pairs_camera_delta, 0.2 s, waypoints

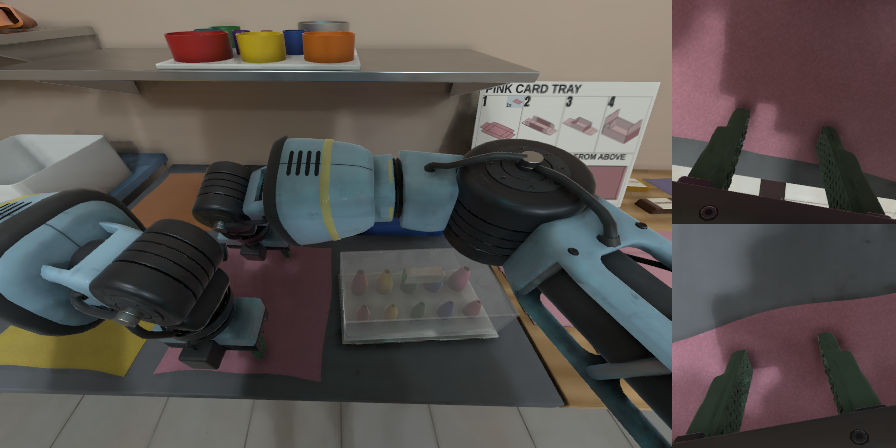R -134 57 476, 2 43 90, 100 4 -4, 50. L -147 191 342, 1 72 70, 100 2 -4, 50. Base. Head 2 44. Camera 393, 0 -72 -70

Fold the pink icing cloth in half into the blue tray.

R: position x=+0 y=+1 z=+2 | L: position x=+0 y=+1 z=+1 | base forward=+1 left=+0 turn_left=+0.0
